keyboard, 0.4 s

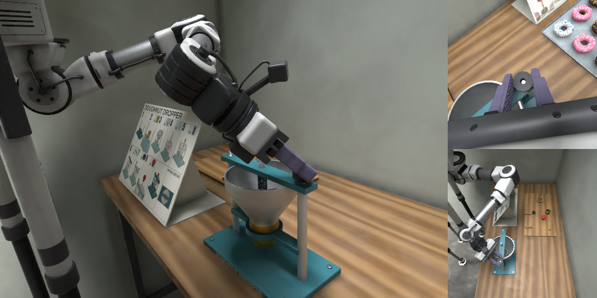R 108 171 404, 72 69 7, 10 0 -100, 29. Base. Camera 399, -3 31 95, 100 8 0

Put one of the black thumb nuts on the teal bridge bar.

> z17
